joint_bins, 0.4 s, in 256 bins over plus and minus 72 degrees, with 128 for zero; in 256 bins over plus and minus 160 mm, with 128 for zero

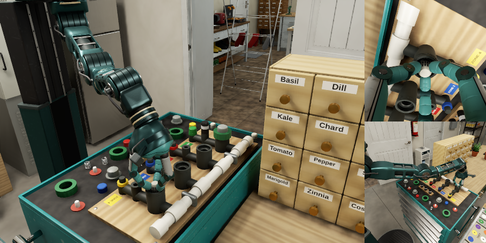R joints 43 69 34 14 -64 159, 582 -432 77, 0 -1 -100, -92 39 0, 15, tips 0 -16 152, 14 8 152, -14 8 152. Torso joints 715. Base. Camera 846 -947 504, -31 85 -42, 94 33 -4

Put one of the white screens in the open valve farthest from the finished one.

128 128 128 127 128 129 34 128 119 131 139 135 133 117 135 133 128 128 128 128
